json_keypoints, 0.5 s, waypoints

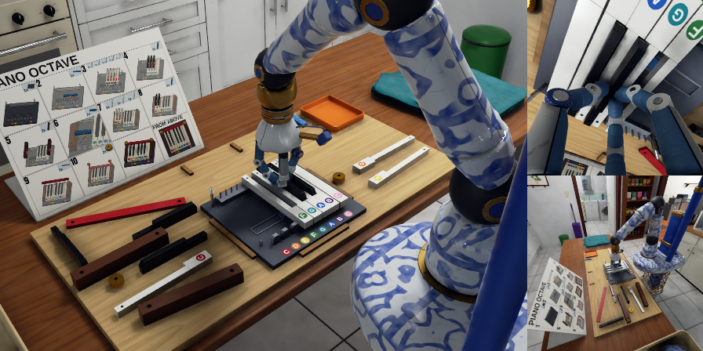R 445 76 76, 0 -5 -100, -2 100 -5, 7, tips 0 -17 147, 5 5 146, -9 6 145. Base. Camera -248 689 765, 62 -51 -59, -64 -76 -2
{"arm": {"points": [445.3, 82.0, 196.0, 445.6, 62.9, 76.8, 445.0, 89.7, 75.5], "thumb": [0.0, -16.6, 146.7], "index": [4.8, 5.5, 145.6], "middle": [-8.6, 5.6, 144.5]}, "base": [0.0, 0.0, 0.000]}

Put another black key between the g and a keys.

{"arm": {"points": [445.0, 81.7, 194.6, 445.3, 63.3, 75.3, 444.8, 88.5, 74.1], "thumb": [0.0, -16.7, 146.8], "index": [4.8, 6.0, 145.6], "middle": [-8.6, 6.1, 144.5]}, "base": [0.0, -0.2, 0.000]}
